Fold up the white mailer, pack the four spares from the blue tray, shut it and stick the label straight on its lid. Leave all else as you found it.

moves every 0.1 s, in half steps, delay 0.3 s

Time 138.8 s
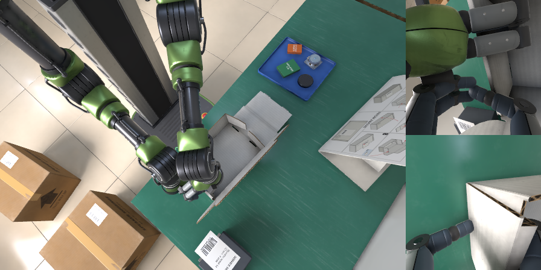C570 R472708281539590520560458568004t500493627i512514629m488513630e399635340 L475689265460586468582549530000t500503627i512495631m488495631e476611361

R500500502 L506524512
L506526512
hold
hold
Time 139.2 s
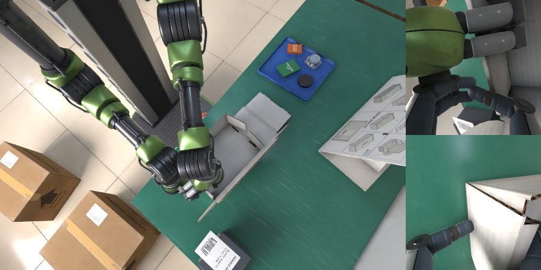C570 R472708281539590520560458568004t500493627i512515629m488514630e399635340 L476690266460586468582549529000t500501626i512495630m488495631e476611362

hold
L502524508
hold
hold
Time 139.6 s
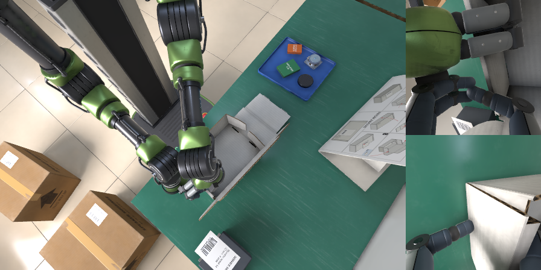C570 R472708281539590520560459568004t500493627i512515630m488514631e399635340 L477690266461586468582549529000t500500625i512494630m488494630e476611362

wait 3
Li500502500
Lt500505503
hold
hold
L502526508
L502528510
L502532510
L504534510
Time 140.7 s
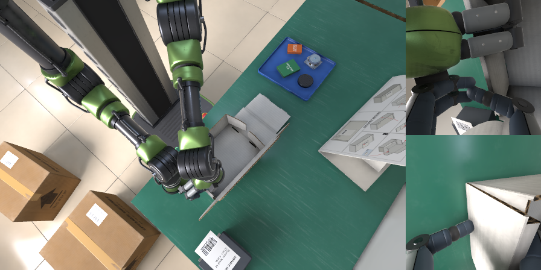C570 R472708281539590520560459568004t500493627i512515630m488514631e399635340 L477690266461586468582548530000t500500625i512494630m488494630e476611362

hold
Rt500513490i500491496m500486492
Rt500505497i500497499m500495498 Lm500502500
R498498502t500499500i500501500m500501500
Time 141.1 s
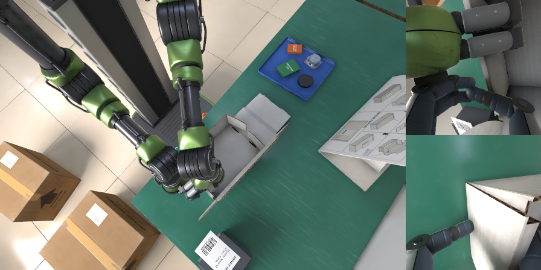C570 R472708281539590520560459568004t500493627i512515630m488514631e399635340 L477690266461586468583548530000t500500624i512494630m488494630e476611361

R498498500t500498500i500502500m500502500
R498498498t500498499i500502499m500502499
R498498498t500499499
Rt500499500i500501499 Lm500501501
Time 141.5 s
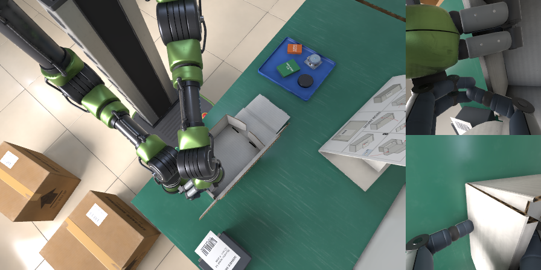C570 R472708281539590520560459568006t500492628i512515630m488515632e399635340 L477690267462587468583548530000t500500624i512494630m488494630e476611361

Rm500500499
hold
hold
L498530506
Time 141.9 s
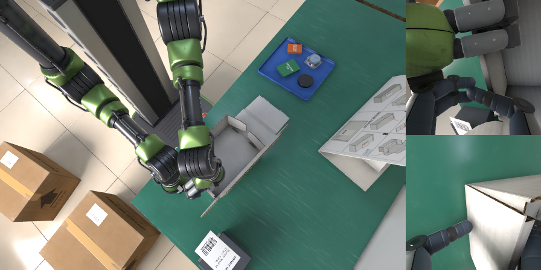C570 R472707282539590520560458568010t500490627i512518630m488517631e399635340 L477690267462587468583547530000t500500624i512494630m488494630e476611362

hold
hold
hold
hold
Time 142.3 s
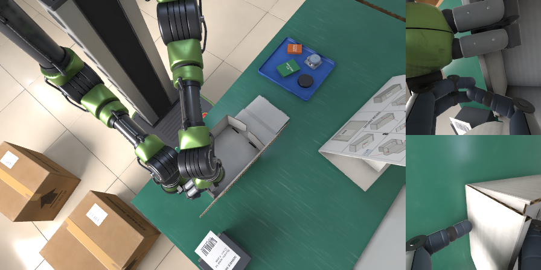C570 R472707282540590520560458568011t500490627i512518630m488518631e399635340 L477691267462587468583548530000t500500624i512494630m488494630e476611362

R500502494m500499499
hold
hold
Ri500499500m500498499 Lt500506504
hold
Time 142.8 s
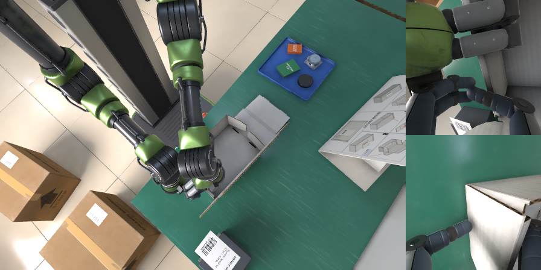C570 R472707282540590520560458568011t500490627i512518630m488518631e399635340 L477691267461587468583548530000t500500624i512494630m488494630e476611361

Rm500497499
Ri500498500
R502500498t500493501i500502500m500500499 L500532506
R502498498t500492501i500503500 L498538506
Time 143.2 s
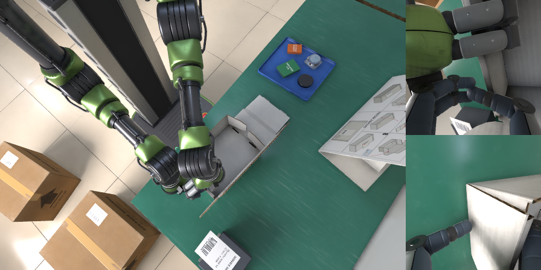C570 R472707281540590520560458568011t500490627i512519630m488518631e399635340 L477691267461586468583548530000t500500624i512495630m488495630e476611361

R502496498t500490501i500507500m500504499 L498540506
R504492500t500493501i500504500m500504499
R504490500t500493501i500504501m500507500 L500532508
R504488500i500500501m500504500 L498518508
R502488500t500495500i500502500m500504500 L498500508t500507507
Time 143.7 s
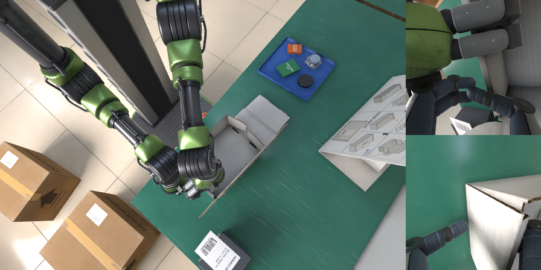C570 R472707281540590520560458568021t500482628i512522630m488519630e399635340 L477691266462587468583548530000t500500623i512495630m488495630e476611361

R502486500t500496500m500502500 L496482506
L498466506
R500492502 L502454510m500501499
L504454510
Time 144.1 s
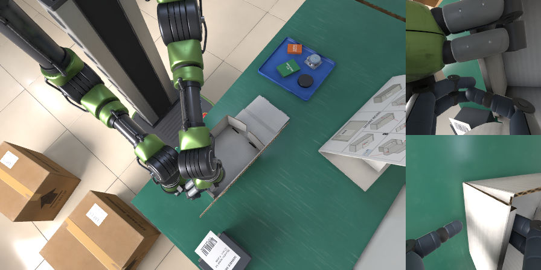C570 R472705281539590520560458568032t500475629i512525631m488525630e399635340 L477691267461587468583548530000t500499622i512495631m488495631e476612362

L504472512t500502502
Li500501499
Lt500501501
Lm500502499
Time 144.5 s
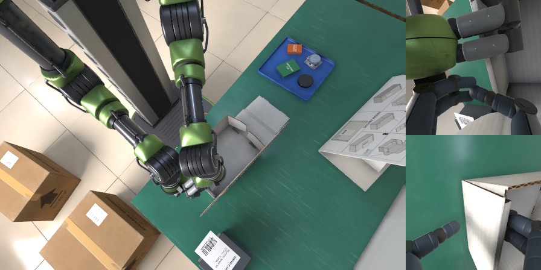C570 R472704281540590521560458568036t500473629i512526630m488526630e398635340 L477685267459586469582550529000t500503626i512495631m488495631e476614365

hold
hold
Li500502499
R498498506
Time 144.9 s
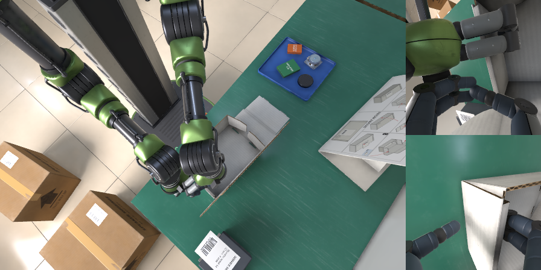C570 R472704281539590521560458568036t500473629i512526630m488526630e398635340 L478684268459585468581550529000t500504627i512495631m488495631e477615366

R498496508 Lt500500501
L500500502
hold
Li500501499
Lt500501501
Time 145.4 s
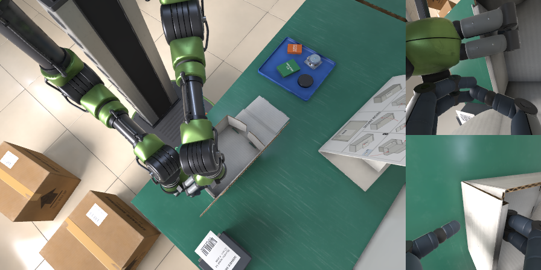C570 R472703282539590521560458568036t500473629i512526630m488526630e398635341 L478684268459585468581550529000t500504627i512496631m488496631e477615366

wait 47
L518494524498480500500m500501499
L538488546496460500500t500505502i500497499m500497499
L554486568494442500500t500511502i500491499m500492499
R502494504 L558484576492438500500t500506502i500496500m500496500
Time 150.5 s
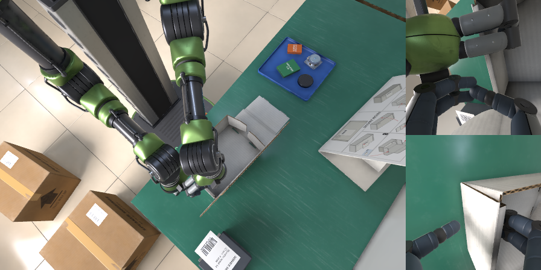C570 R472703282539590521560458568036t500473629i512526630m488526630e398635341 L478684268459585468581550529000t500504627i512496631m488496631e477615366

R504474504498504504500 L562484584492446502500t500511501i500490500m500490500
R508452502496508508500 L564486590492456502500t500516500i500484500m500484500
R512438500492510512500 L570486598494472502500t500519500i500481500m500481500
R514434500488508516500t500503500i500497500m500497500 L574486604494486500500
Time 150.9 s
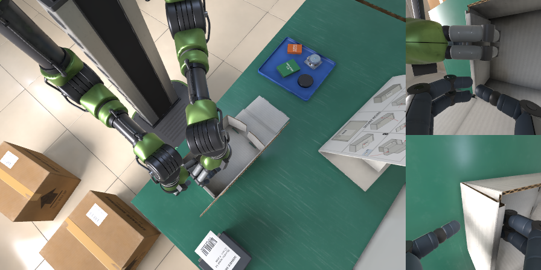C570 R472703282539590521560458568036t500473629i512526630m488526630e398635341 L486682278471584454569551551004t500511629i512490630m488490630e477623378

R520438502486504520500t500504498i500497499m500497499 L578484612496494500500
R526444504484502522500t500503500i500497500m500497500 L580486616496498500500t500502500
R532450508488500516500t500505498i500496499m500497499 L580488618496498500500
R538458510492500506500t500502501i500498501m500498501 L582490616496498500500
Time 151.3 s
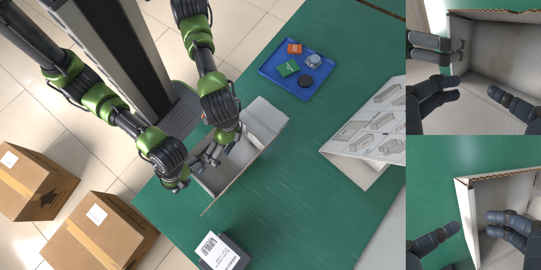C570 R474694282534593514566466567034t500474629i512525630m488525630e399635340 L498679293478582447560554559040t500530629i512472631m488472631e478630394

R544466512498500496500t500504501i500496501m500496501 L584494614496498500500
R550476514502500490500i500496501m500496501 L586498610496498500500
R552488518506502488500t500504501i500495500m500495500 L590506608496498502500
R556496518508502486500t500505500i500495500m500495500 L590514604496498502500
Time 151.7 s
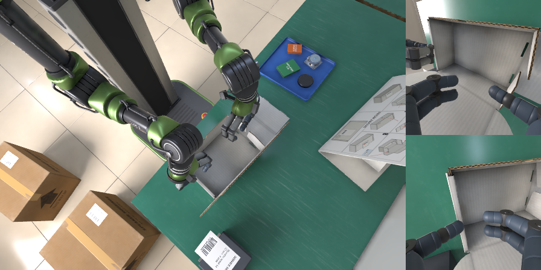C570 R479686282527596508569475568026t500478628i512522630m488522630e404635337 L511677313478581445559556558043t500531629i512471631m488471631e477634409

R556506520510502486500t500505500i500495500m500495500 L588526600498498498500
R556514522510502486500t500505500i500495500m500495500 L584540592502500494500
R552524522508500488500t500505500i500495500m500495500 L578558584510500488500
R548532522508500488500t500505500i500495500m500495500 L568572574516500484500
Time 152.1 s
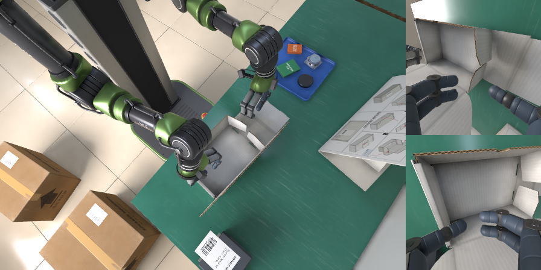C570 R488684285533594510568469567016t500483629i512516631m488516631e407635335 L526679330478579443558558558043t500531629i512471631m488471631e475635418

R542540520t500505500i500495500m500495500 L552584560514500484500
R538544520506500492500t500505500i500495500m500495500 L536584546510500488500
R532552518t500505500i500495500m500495500 L520572528
R524556518t500502499i500498499m500498499 L508552516504498496500
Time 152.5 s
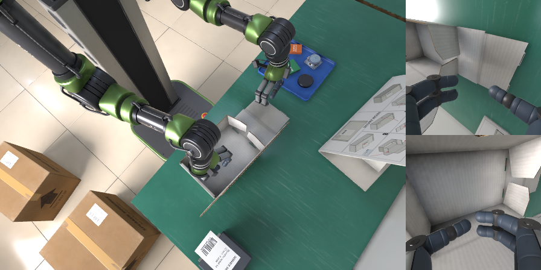C570 R497688289539591515565461565005t500489629i512511631m488511631e411634333 L539688344482583447561552560043t500531629i512471631m488471631e474635421

R516558512t500509494i500492496m500493496 L500530506
R508554506t500515488i500487492m500487492 L498512502
R502544502t500518485i500485490m500485490
R498530502t500512491i500490494m500490494
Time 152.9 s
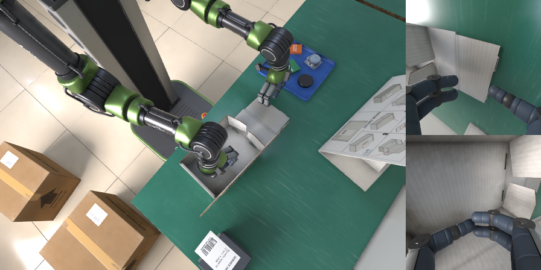C570 R503697292541590517565458564000t500494629i512506630m488506630e414634332 L543700349486585449563547562043t500531629i512471631m488471631e474635421

R498516502t500506497i500494497m500495497
Rt500501501i500498500m500499500
Rt500498502i500501501m500501501
R498500500t500495503i500503502m500503502
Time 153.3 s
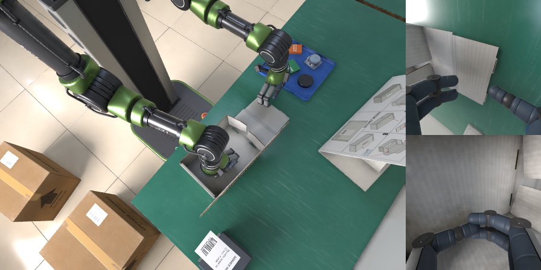C570 R504704292541589517564458564000t500500624i512501628m488501627e415633332 L543701349486585450563547562043t500531629i512471631m488471631e474635421

hold
hold
Rt500498501i500501500
hold
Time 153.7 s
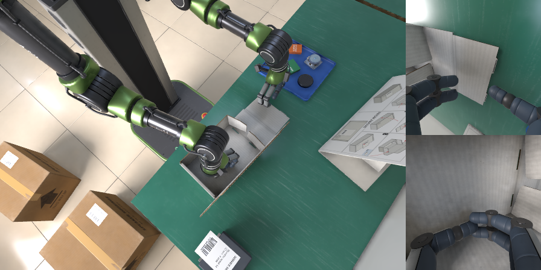C570 R504704292541589517564458564000t500497627i512504630m488504630e415633332 L543701349486585450563547562043t500531629i512471631m488471631e474635421

R498498500m500499500
L498498498
Rt500500501i500499500
R498498500
Rt500501500
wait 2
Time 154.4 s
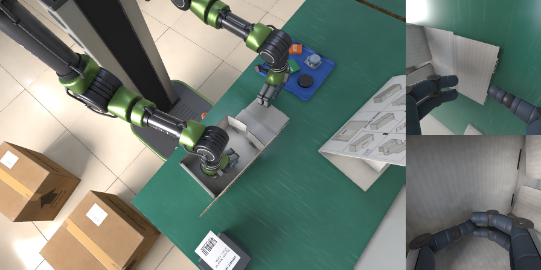C570 R503704292541589517564458564000t500495628i512504631m488504631e415633332 L543701349486585450563547562043t500531629i512471631m488471631e474635421

hold
hold
Ri500499499
Rt500501501m500499499
hold
hold
Rt500500501
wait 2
R498512500 L498508502
R498532502m500499500 L496522502502500498500
R498544502 L496532502502500496500
R498542502 L496532500504500496500
R498530500 L496526500
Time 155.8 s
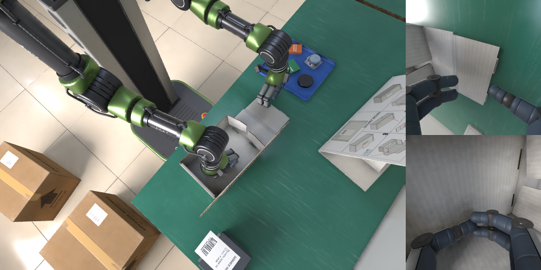C570 R503705292541590517564458564000t500496629i512504631m488505631e415633332 L543702349486585450563547562043t500531629i512471631m488471631e474635421

R498520500t500499500 L496518498502500498500
R498520500t500504497i500494498m500494496 L496512496500500500500
Rt500510492i500488495m500488492 L496506492496500502500
Rt500516487i500483492m500484489 L492504490496500504500
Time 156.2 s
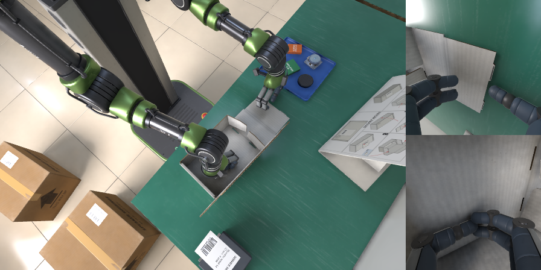C570 R503710292542589517564458564000t500497628i512506629m488505631e416633331 L542707349488587451563544563043t500531629i512471631m488471631e474635421

R496516500500500500500t500514488 L490502490496500504500
Rt500511492i500486496m500488493 L488502490
Rt500507495i500489498m500491495 L486502490t500502502
R492514498 L486500490498500502500
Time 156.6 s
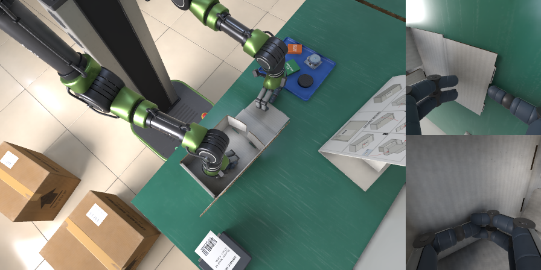C570 R504711293541589517564458564000t500501624i512504626m488502629e417633331 L542707348487586450563546563041t500529628i512471631m488471631e474635421

L488500490498500504500t500502502
Lt500501502
Rt500506496i500490498m500493496 L490504492498500504500
Rt500503498i500493500m500495498
